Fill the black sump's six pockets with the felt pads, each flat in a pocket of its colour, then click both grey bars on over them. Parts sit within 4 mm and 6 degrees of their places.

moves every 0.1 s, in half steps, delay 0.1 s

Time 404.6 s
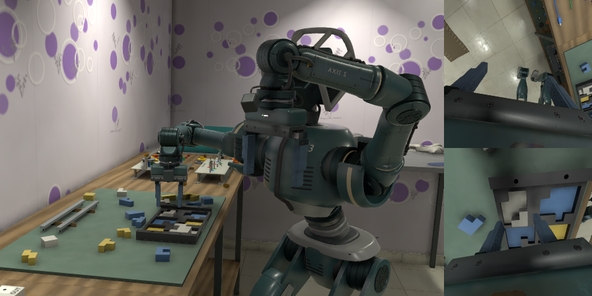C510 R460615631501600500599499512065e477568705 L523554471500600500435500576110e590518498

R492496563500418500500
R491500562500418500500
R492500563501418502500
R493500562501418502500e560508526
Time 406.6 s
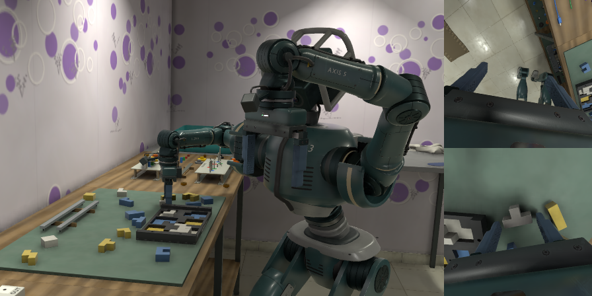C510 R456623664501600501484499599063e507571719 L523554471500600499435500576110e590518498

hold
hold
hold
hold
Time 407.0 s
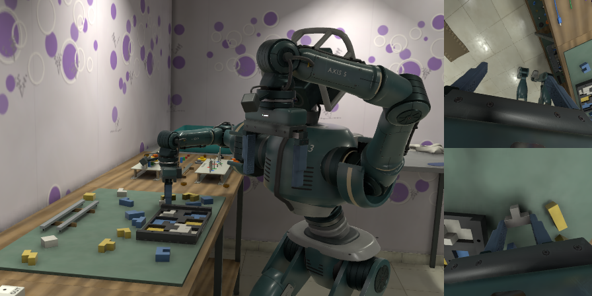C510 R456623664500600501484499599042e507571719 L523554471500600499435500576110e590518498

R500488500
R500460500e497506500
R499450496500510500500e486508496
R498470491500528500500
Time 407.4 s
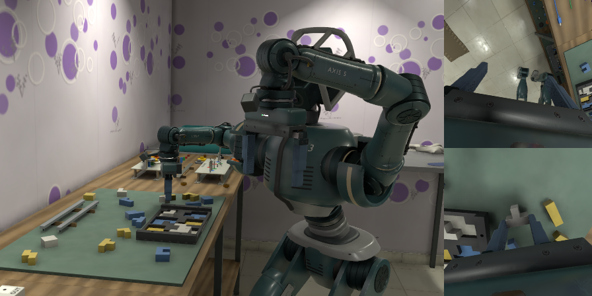C510 R456616664500600500486500599040e506572719 L523554471500600499435500576110e590518498

R499488486500550500500
R499492480500568500500
R498494476500578500500e472496491
R499496473500582500500e472500491
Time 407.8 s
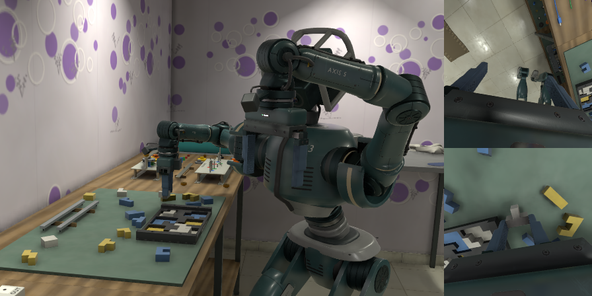C510 R456614660500600501533499595040e501571717 L523554471500600499435500576110e590518498

R499496473499582498500e472498491
R499496473499582498500e471492490
R499498473500582500500e474496490
R500498472500582500500e471494490
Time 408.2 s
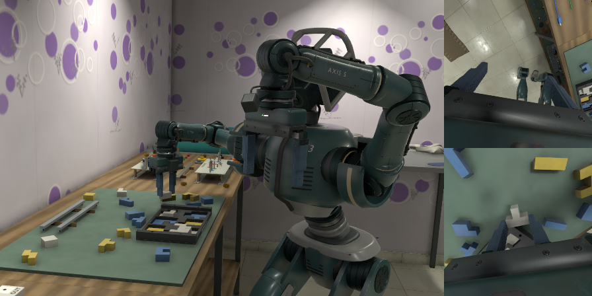C510 R455613653501600501581499558040e495570715 L523554471500600499435500576110e590518498

R500498472500584500500e473496489
R499498470500584500500e472498487
R497498471500582500500e470498485
R497498471500582500500
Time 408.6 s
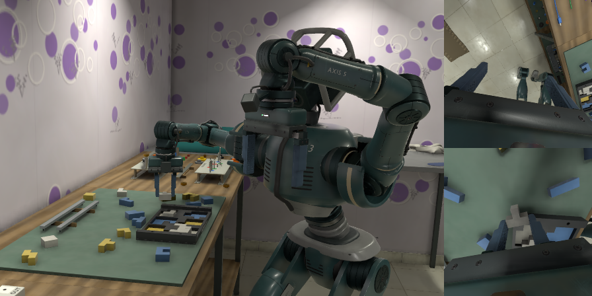C510 R455613647501600501600499500040e489569713 L523554471500600499435500576110e590518498

R499498470500582500500
R499498470500584500500
R499500470500584500500
R499500470500582500500
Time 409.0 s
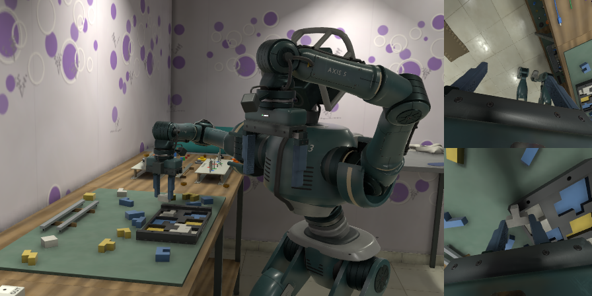C510 R455613641501600501581500442040e482568709 L523554471500600499435500576110e590518498

R499500470500582500500
R499500470500582500500
R499500470500582500500
R499502473500584500500
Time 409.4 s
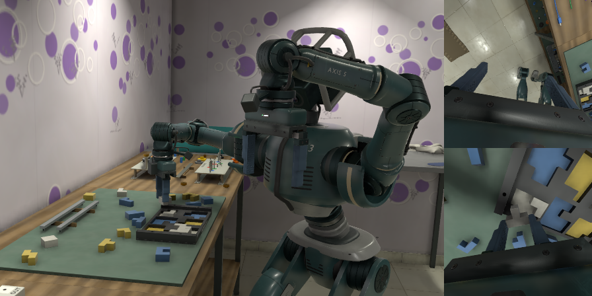C510 R455613634501600501533500405040e476567705 L523554471500600499435500576110e590518498

R498504478500576500500
R497504484500560500500
R500506490500542500500
R501510494500520500500
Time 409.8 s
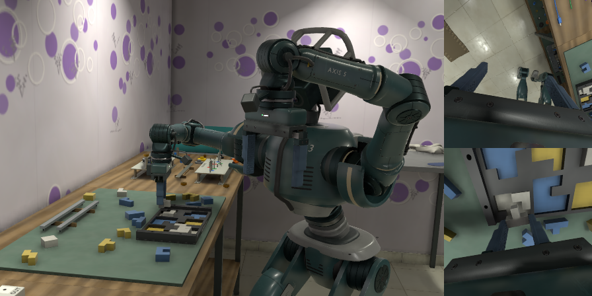C510 R454614630501600500487500401040e473568702 L523554471500600499435500576110e590518498

R500512500
hold
hold
hold
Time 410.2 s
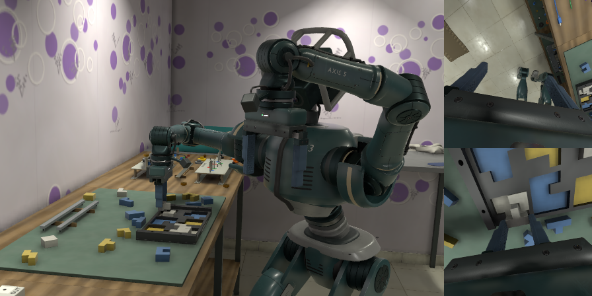C510 R454615630501600500485501401040e473568702 L523554471500600499435500576110e590518498

R500500500
R497502500501502502500
R496506501
R498508501500500500500
R501510502
R503510500
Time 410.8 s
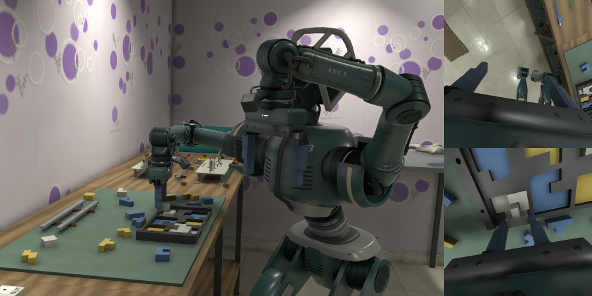C510 R454617630500600501484501401040e473568702 L523554471500600499435500576110e590518498

R502508499
R502508499
R502510499
R501510502
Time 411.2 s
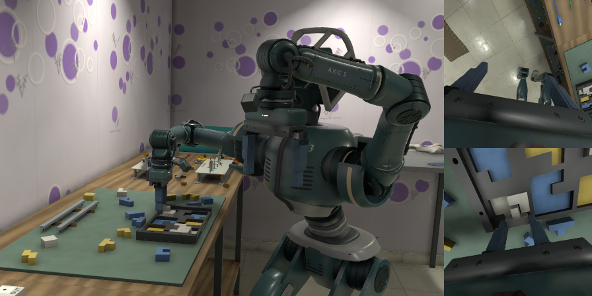C510 R454619630500600501484501401040e473568702 L523554471500600499435500576110e590518498

R500508500
R497506500
R496506498
R497506500
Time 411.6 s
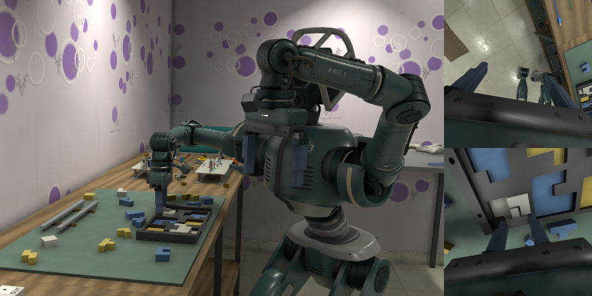C510 R454620630500600501484501401040e473568702 L523554471500600499435500576110e590518498

R500506500
hold
hold
R500500500500500500517
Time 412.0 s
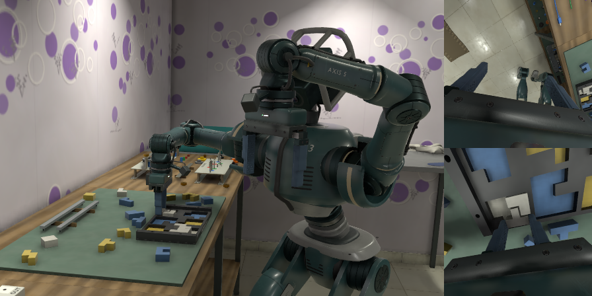C510 R454621630500600501484501401040e473568702 L523554471500600499435500576110e590518498

hold
hold
hold
hold
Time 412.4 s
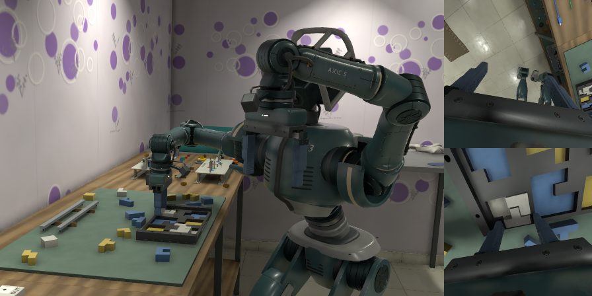C510 R454621630500600501484501401057e473568702 L523554471500600499435500576110e590518498

R500486500
R498470501500500500492
R486470511500488500500
R466480525500472500500
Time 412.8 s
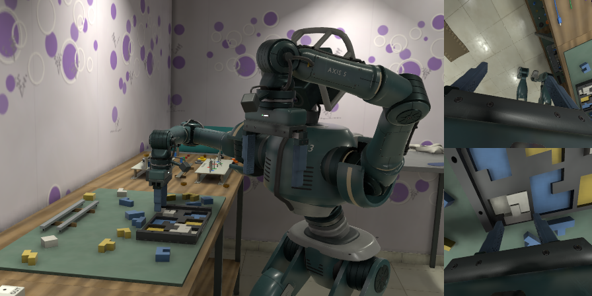C510 R453617631500600501488501401049e473567703 L523554471500600500435500576110e590518498

R440488543500458500500e515504516
R420492560500446500500e518504516
R409494569500438500500e514502514
R406498571500436500500e507500505
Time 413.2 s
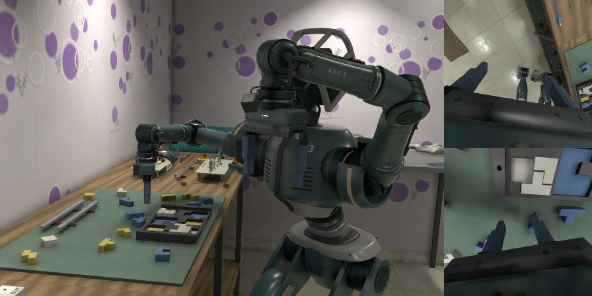C510 R437615643501600500526500403049e477568705 L523554471500600499435500576110e590518498

R406500571501436502500e499502498
R406502571501436502500
R404502569500436500500
R404502569498434501500
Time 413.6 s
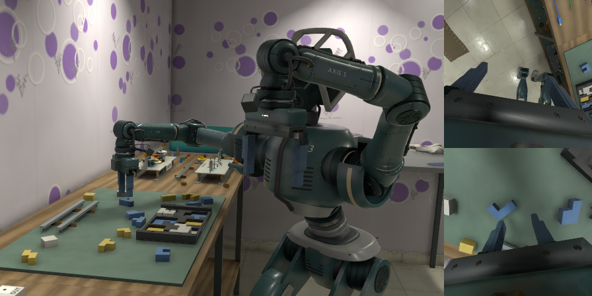C510 R417615659502600500567499426049e475568704 L523554471500600499435500576110e590518498

R403502568500434503500
R403504568501436502500
R411506564501436502500
R418508558501436502500
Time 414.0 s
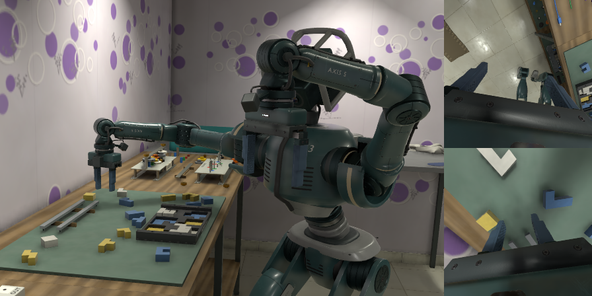C510 R397616674502600500594498465049e467569697 L523554471500600499435500576110e590518498

R432510547501444502500
R450510533501456502500
R469506520501474502500e481496477
R487502506501488502500e494494492
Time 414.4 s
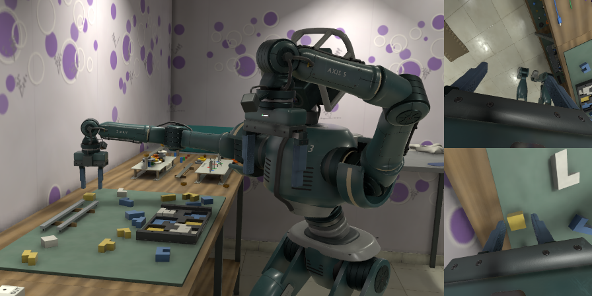C510 R386617682502600500600498497049e459569688 L523554471500600499435500576110e590518498

hold
R499502498501500502500
hold
hold
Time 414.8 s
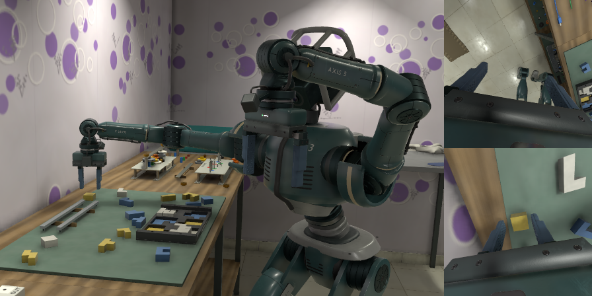C510 R386618682501600501600499498049e459569688 L523554471500600499435500576110e590518498

R502512499500504500500
R503532500498508501500
R503532500
R503520500500502500475
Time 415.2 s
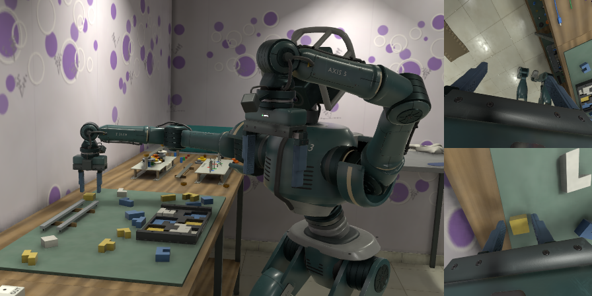C510 R386622682501600500600499495049e460570689 L523554471500600499435500576110e590518498

R500508497
hold
R500500500
hold
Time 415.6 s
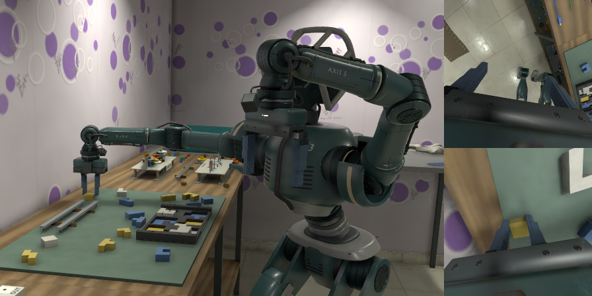C510 R386623682501600500600499495029e460570689 L523554471500600499435500576110e590518498

R500480500
R500452500
R511452486500502500496
R528474465498502501500
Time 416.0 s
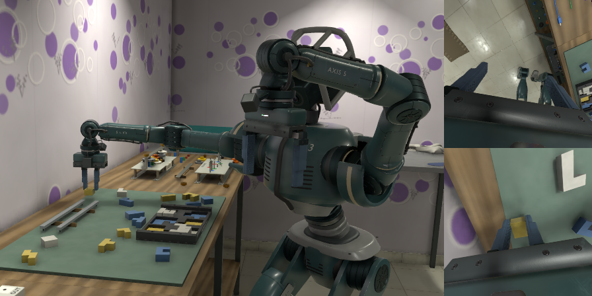C510 R387616680501600500600499494028e461568690 L523554471500600499435500576110e590518498

R549490440497502500500
R568494419494502499500
R578494409494504499500
R580494405494504499500
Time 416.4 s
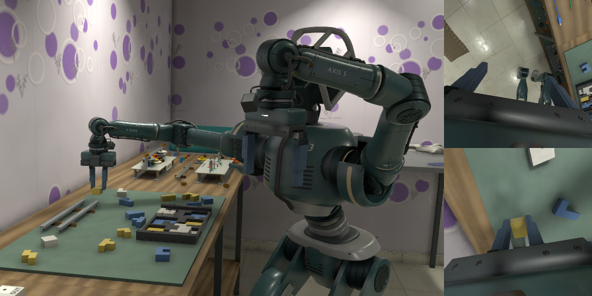C510 R400614664500600498600500492028e468568697 L523554471500600499435500576110e590518498

R581496403494504499500
R581498403
R581498403496502498500
R580498402493504498500
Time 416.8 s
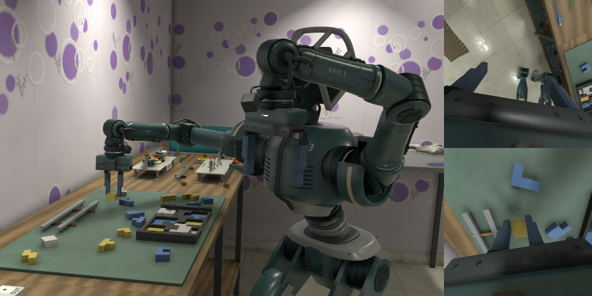C510 R417613644499600496600500490028e470567699 L523554471500600499435500576110e590518498

R580498402493504498500
R580498402494502499500
R579498403494502499500
R579498403494504499500e466500461 Le498500501
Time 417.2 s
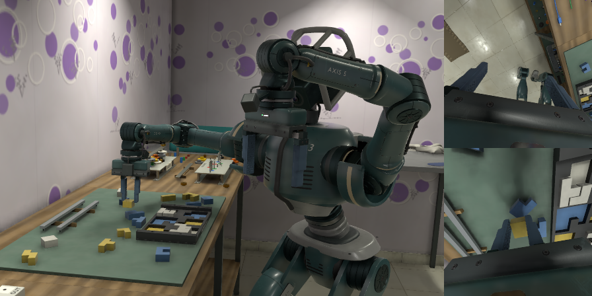C510 R434613622499600492599500488028e465568695 L523554471500600499435500576110e590518498

R579500403494504499500
R580498405
R575502411496502498500
R568504419494504499500
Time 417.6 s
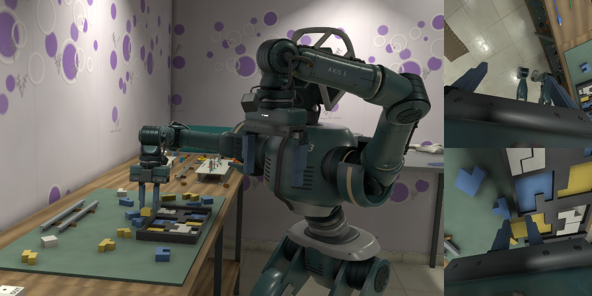C510 R451613602498599489599500486028e456568682 L523554471500600499435500576110e590518498

R555504435e471496441 Le498500501
R541504452496502501500
R521506472
R507512489
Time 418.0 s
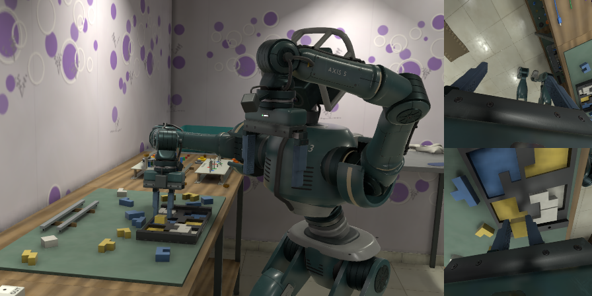C510 R460614591497599486599500484028e451568672 L523554471500600500435500576110e590518498

R502510499
R500504500
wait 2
R500502500
R498506501
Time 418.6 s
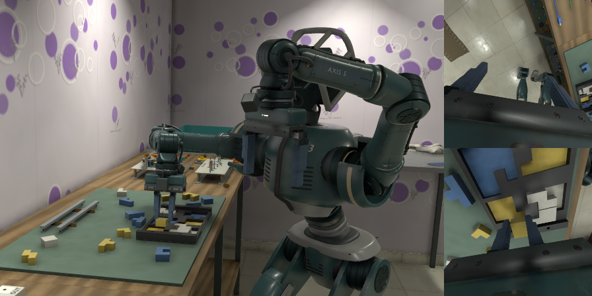C510 R460615590498599486599500484028e451569672 L523554471500600499435500576110e590518498

R498510501
R497510500
R499510498
R500510500
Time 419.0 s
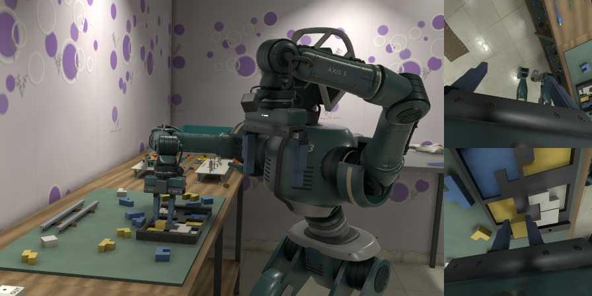C510 R460618590498599486599500484028e451569672 L523554471500600499435500576110e590518498

R500510500
R500508500
R500506500
R500506503
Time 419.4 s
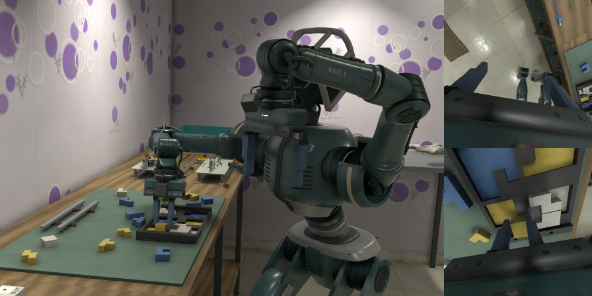C510 R460619590498599486599500484028e451570672 L523554471500600499435500576110e590518498

R501506504
hold
R500504500
R500504500
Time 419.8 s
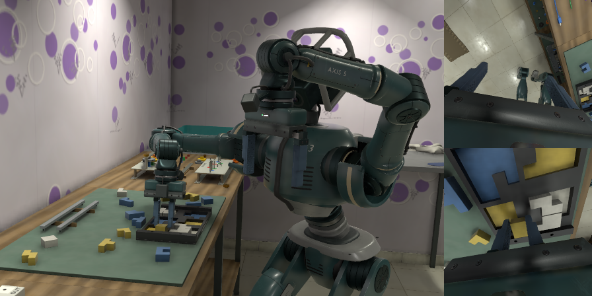C510 R460620591498599486599500484028e451570673 L523554471500600499435500576110e590518498

R500504500503498497500
R500502497510498497500
R500504497519500498500
R499504496519500498500
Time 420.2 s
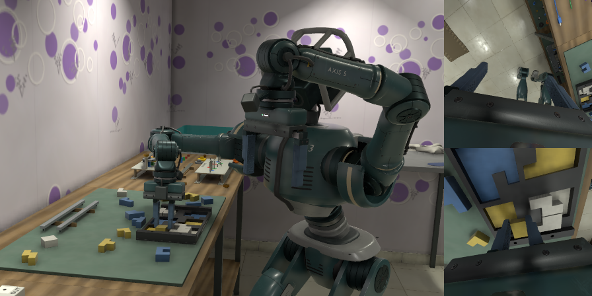C510 R460621590499600494599500485028e449570668 L523554471500600499435500576110e590518498

R499502498516500497500
hold
hold
R500500500
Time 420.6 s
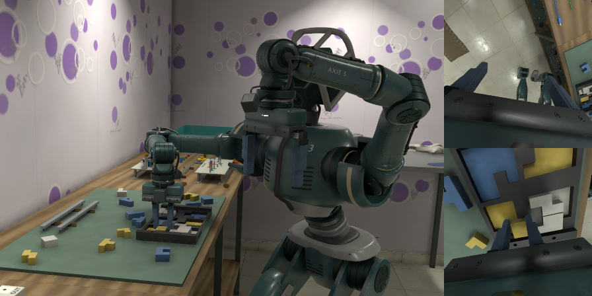C510 R460621590501600501599499484028e448570664 L523554471500600499435500576110e590518498

hold
R500500500500500500511
hold
hold
hold
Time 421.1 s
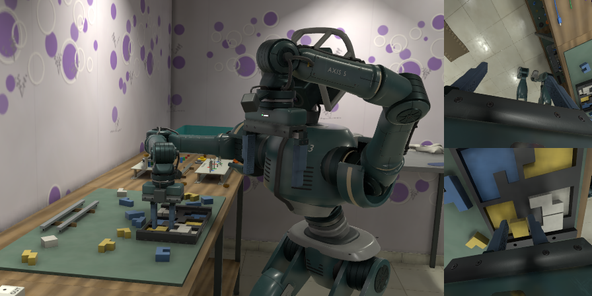C510 R460621590501600501599499484039e448570664 L523554471500600499435500576110e590518498

R500496500
R500480500
R497468505500504500528
R486474527500512500500
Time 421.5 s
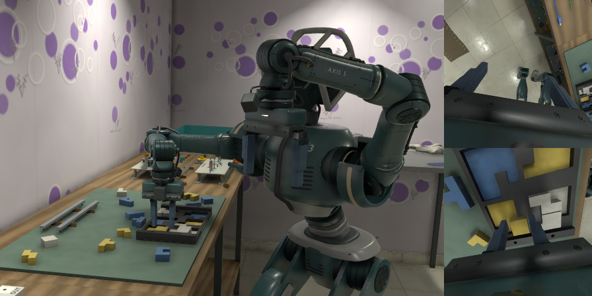C510 R460618591501600501599499483043e448569664 L523554471500600500435500576110e590518498

R473488555500522500500
R460492584500532500500
R449492603500538500500
R444494609501538502500
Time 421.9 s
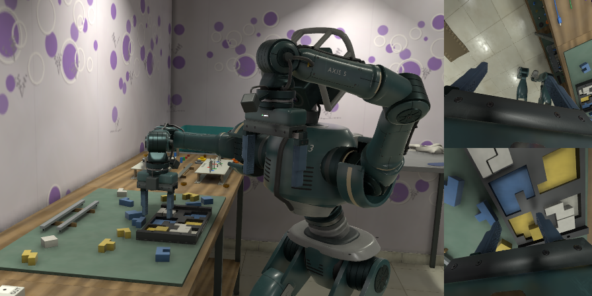C510 R451615607501600500593499462067e456569682 L523554471500600500435500576110e590518498

R444498609503538500500
R444500609502540499500
R444500609500540500500
R446500611501538502500
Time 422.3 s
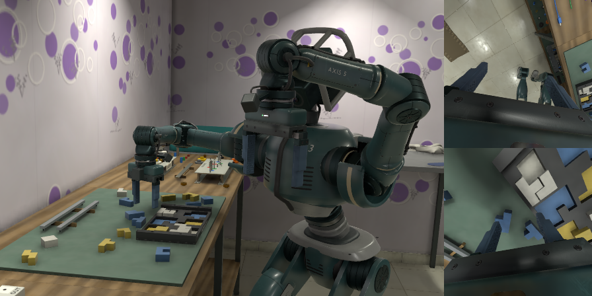C510 R440615632501600500577499437067e470568699 L523554471500600500435500576110e590518498

R444500609501538502500
R444500609500540500500e547504536
R444500609500540500500e540506530
R446502608501538502500e529502520
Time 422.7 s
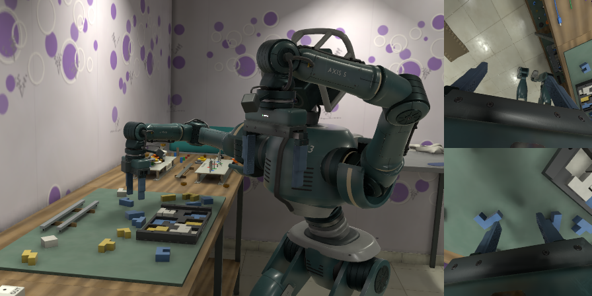C510 R428615656501600500555499416067e481568708 L523554471500600500435500576110e590518498

R444502609503538500500e520500515
R444504609503540500500e512502508
R446506605501540502500
R450508597501540502500
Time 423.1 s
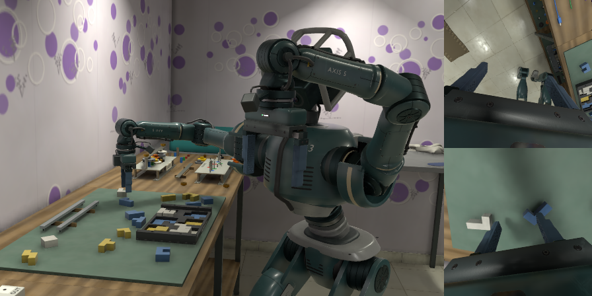C510 R416616680501600500528500404067e484568710 L523554471500600499435500576110e590518498

R455508585501536502500
R466508563501530502500
R477506542500520500500
R488502520500510500500
